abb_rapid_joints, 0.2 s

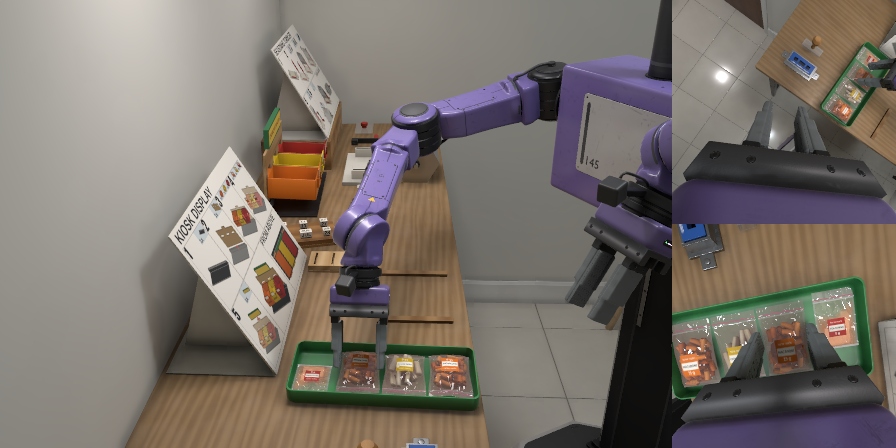R joints 80 19 84 66 73 62 -29, 633 -17 43, 22 35 -91, 85 -52 0, 60. L joints 147 80 49 131 59 89 19, 469 289 274, 50 -4 -87, -9 -100 0, 32. Torso joints 725. Base. Camera 1031 795 725, -37 -82 -43, -90 42 -3
T_ROB_R: MoveAbsJ [79.8,19.3,83.9,66.5,73.2,62.5,-29.3], vmax, fine, tool0;
T_ROB_R: g_MoveTo 59.8;
T_ROB_L: MoveAbsJ [147.0,80.3,49.1,131.4,59.2,89.0,19.3], vmax, fine, tool0;
T_ROB_L: g_MoveTo 32.0;
Set_torso [725.5];
Set_base [0.0,0.0,0.0];

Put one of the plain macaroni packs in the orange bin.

T_ROB_R: MoveAbsJ [77.6,18.5,83.5,64.6,73.2,60.4,-29.7], vmax, fine, tool0;
